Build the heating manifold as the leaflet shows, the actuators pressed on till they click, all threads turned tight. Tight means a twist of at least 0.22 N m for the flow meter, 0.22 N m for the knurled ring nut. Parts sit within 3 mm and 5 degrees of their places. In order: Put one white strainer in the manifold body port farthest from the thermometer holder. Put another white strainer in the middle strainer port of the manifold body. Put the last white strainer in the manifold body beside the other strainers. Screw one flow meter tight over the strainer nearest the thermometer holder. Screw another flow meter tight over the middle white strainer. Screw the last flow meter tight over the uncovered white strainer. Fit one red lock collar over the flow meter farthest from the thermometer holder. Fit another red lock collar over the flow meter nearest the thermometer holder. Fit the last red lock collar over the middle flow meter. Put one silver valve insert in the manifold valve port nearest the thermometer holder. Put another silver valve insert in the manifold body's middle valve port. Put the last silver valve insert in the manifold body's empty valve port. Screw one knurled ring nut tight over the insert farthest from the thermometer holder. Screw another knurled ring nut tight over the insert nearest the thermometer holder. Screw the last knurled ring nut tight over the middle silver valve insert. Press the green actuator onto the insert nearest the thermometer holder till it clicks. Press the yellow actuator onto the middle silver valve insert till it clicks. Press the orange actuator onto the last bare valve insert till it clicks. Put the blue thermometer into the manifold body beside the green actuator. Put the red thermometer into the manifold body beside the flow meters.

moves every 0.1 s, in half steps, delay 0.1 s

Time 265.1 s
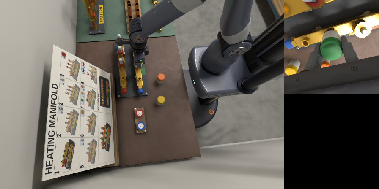C572 R498673349500600500489500599039e555552352

hold
hold
R500496500500500498512
hold
R502496500
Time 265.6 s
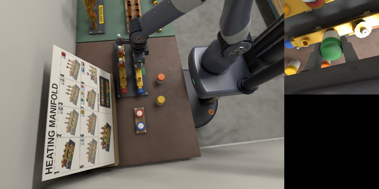C572 R498673349500600500489500599047e555552352

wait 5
R502500502
hold
hold
hold
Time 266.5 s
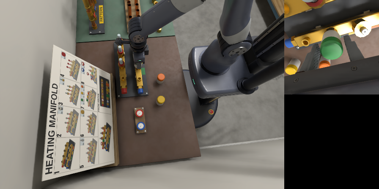C572 R498673349501600500489500599051e555552352

R502484500
R502464500
R504438496
R511426485
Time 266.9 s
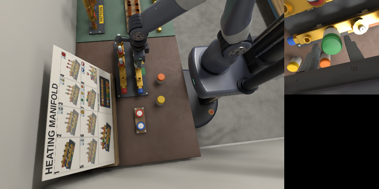C572 R498666348501600500489500599051e560550352

R528446461
R547478436500500500507
R558508417
R563526409
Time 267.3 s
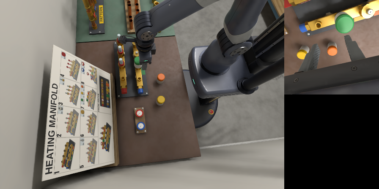C572 R507659335500600501489499599058e569546349

R565538407
R567546406
R565552409
R558556417
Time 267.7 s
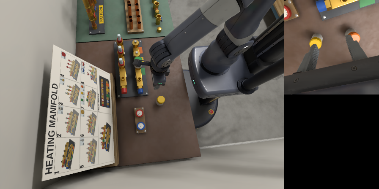C572 R521669315501600501489499599058e570547340

R545564438498500500500
R532568458
R515552479
R506534494
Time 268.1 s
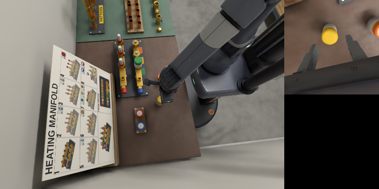C572 R528682305500600501489499599058e564551330

R502516500
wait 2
R500500502
R500502502
R500514502
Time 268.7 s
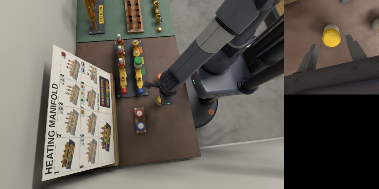C572 R529684305501600500489500599058e562552329

R500528502
R500538502
R500542502500500502500
R500532502
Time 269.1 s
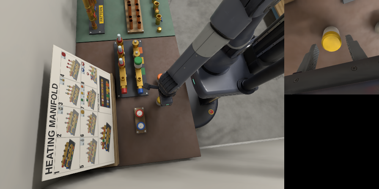C572 R528691305501600500489500599058e556557325

R500520502500500500472
R500510500
R500506500
R502502502
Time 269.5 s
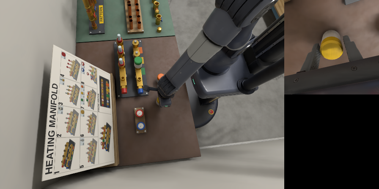C572 R528695304500600500489500599040e554559324

hold
hold
hold
R500482502
R498460504
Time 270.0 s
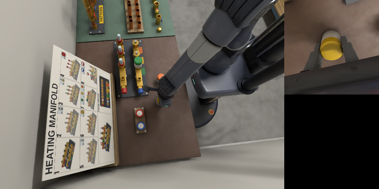C572 R528695305500600500489500599039e555558324

R495426514
R487404529
R473400553
R460412578
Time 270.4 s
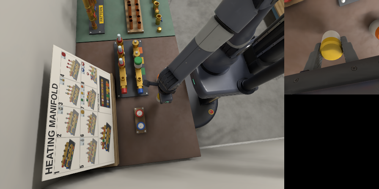C572 R526678309500600500489500599039e567549336

R453428595
R447440603
R445450605
R443452607
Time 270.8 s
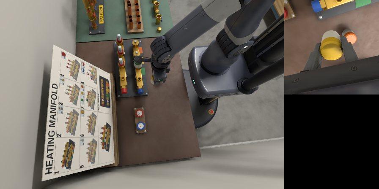C572 R516664329500600500489500599039e572545348

R441456609
R441464609
R443478607
R447498601
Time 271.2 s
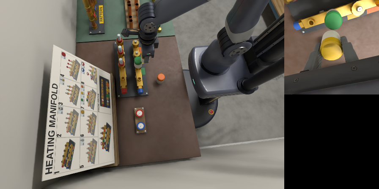C572 R503655352500600500489500599039e569546355

R462534574
R478560543
R491556520
R498538506
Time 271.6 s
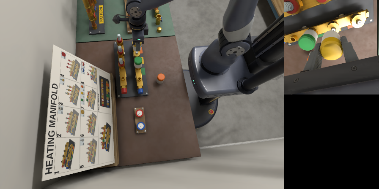C572 R496663366500600500489500599039e559550359

R500520502
R500506500
hold
hold
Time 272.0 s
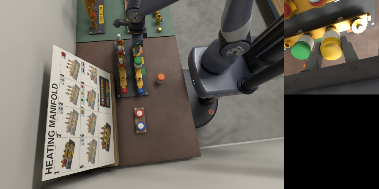C572 R496666366500600501489499599039e558551359

hold
R502506500
R502514502
R502520502
R500522500
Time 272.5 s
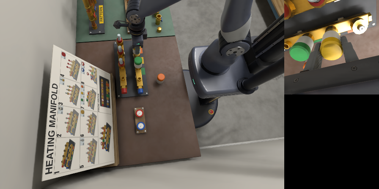C572 R496669366500600501489499599039e556552360

R500524500
R502522500
R502514500
hold
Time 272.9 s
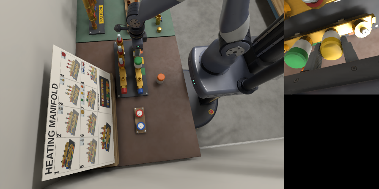C572 R496673366500600501489499599039e553553360

hold
R502512500
R502520500
R502526500
R500530500
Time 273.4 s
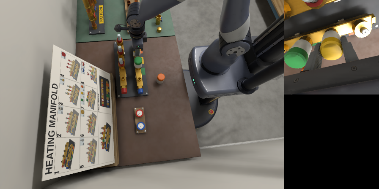C572 R496673366500600501489499599039e553553360

R500532500
R500530500
R500520500
R500510500
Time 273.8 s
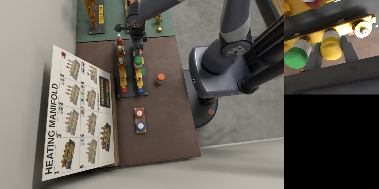C572 R496673366500600501489499599039e553553360

R500502500
R500496500
hold
hold
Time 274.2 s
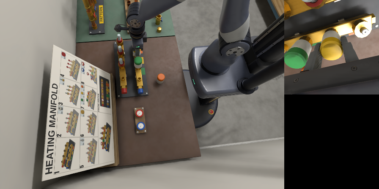C572 R496673366500600501489499599039e553553360

R500496500500500498512
hold
hold
hold
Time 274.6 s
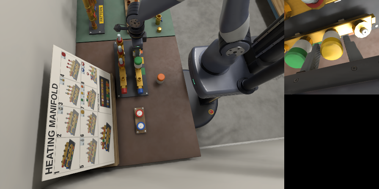C572 R496673366500600501489499599051e553553360

hold
hold
R502486500
R502468500
R504442498
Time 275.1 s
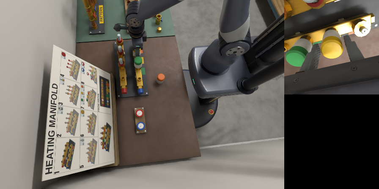C572 R496670366501600501489499599051e555552360

R510428494
R525442479
R544472462500500500507
R563504445
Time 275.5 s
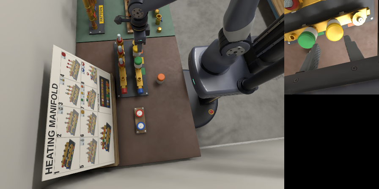C572 R501658361500600501489499599056e566547357

R577528434
R581542432498500500500
R579546434
R577554436
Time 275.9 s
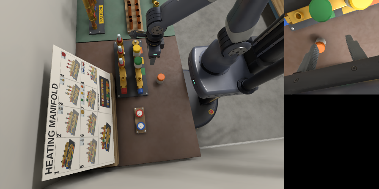C572 R518666347500600500489500599058e573545352

R569560440
R552564457
R529560477
R513548489
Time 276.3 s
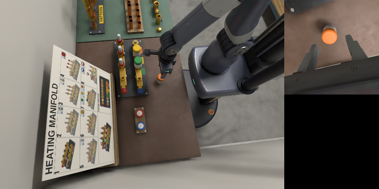C572 R529680337500600500489500599058e567547347

R506532496
R502514500
hold
hold
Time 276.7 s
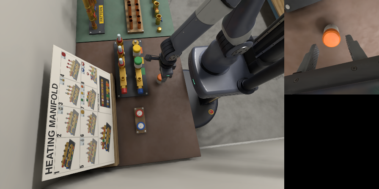C572 R529684337500600500489500599058e563549346

hold
hold
R500500500
R498500500
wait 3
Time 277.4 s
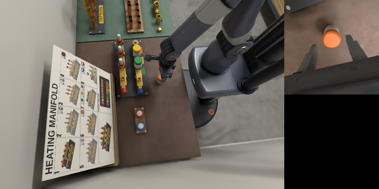C572 R529684337500600500489500599058e563549346

R500514502
R500530502
R502540500500498500500
R502540500
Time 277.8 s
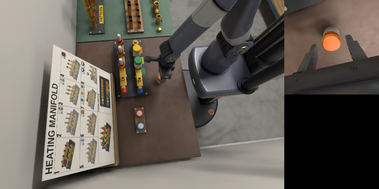C572 R529690337500600500489500599058e557552344

R500532500
R500520502500500500472
R500510502
R502508502
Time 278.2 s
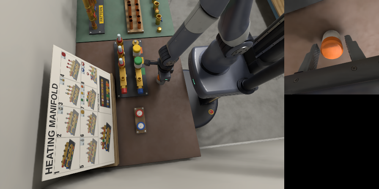C572 R529695337500600500488500599046e551555343

hold
hold
hold
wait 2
R500486500
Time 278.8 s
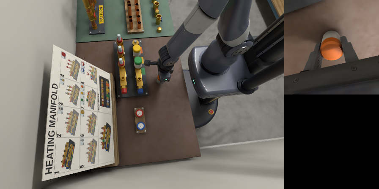C572 R529695337500600500488500599039e551555343

R500464502
R496432508
R489408519
R472404537
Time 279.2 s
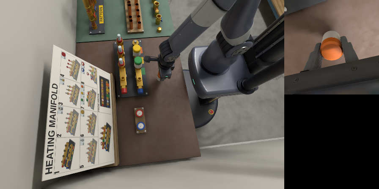C572 R528682338500600500488500599039e564548347

R457410556
R446426571
R438436581
R434444587
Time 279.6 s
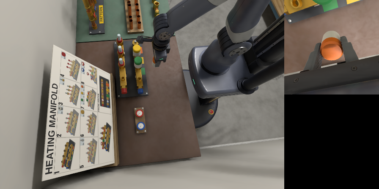C572 R517665353500600499488501599039e574544354

R434450589
R432456590
R432462590
R436480583
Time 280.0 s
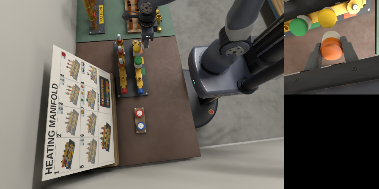C572 R502655372501600500488500599039e568546360

R447504569
R462534548
R479558527
R493554510
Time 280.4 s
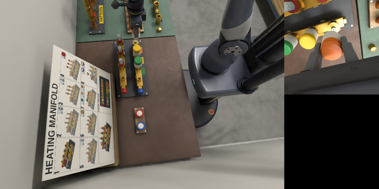C572 R493661383501600500488500599039e558551366

R500536504
hold
R502504500
hold
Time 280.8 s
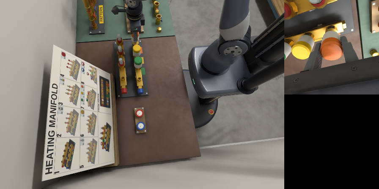C572 R493666383500600500488500599039e555553367

hold
R500506500
R502514500500502500500
R502520500
R502522500
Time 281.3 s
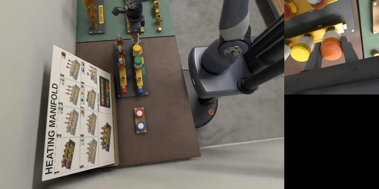C572 R493669383500600500489500599039e554554367

R502524500
R502522500
R500514500
R500504498
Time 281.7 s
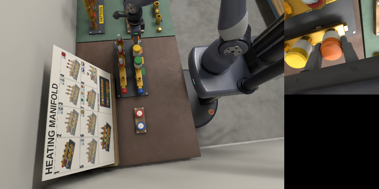C572 R493673383501600500489500599039e551555368

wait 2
R500512500
R500520500
R500526500
R500532498
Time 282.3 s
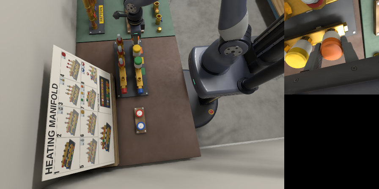C572 R493673383500600500489500599039e551555368

hold
R498530498
R498520498
R498508498
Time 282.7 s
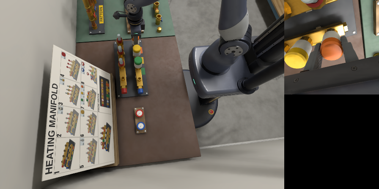C572 R493673384500600500489500599039e551555368

R498502498
R498496498
hold
R498494498
hold
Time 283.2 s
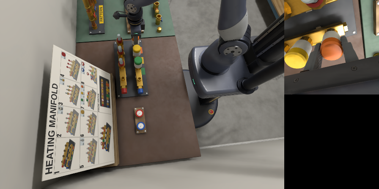C572 R493673384500600500489500599039e551555368

hold
R498496498498500500512
hold
hold
hold
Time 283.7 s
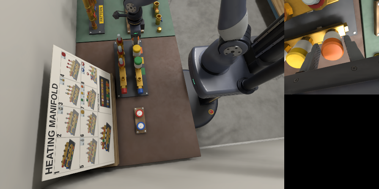C572 R493673383500600500489500599051e551555368

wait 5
R502498500
hold
hold
R502500500
R502498500
R502482500
R502462500
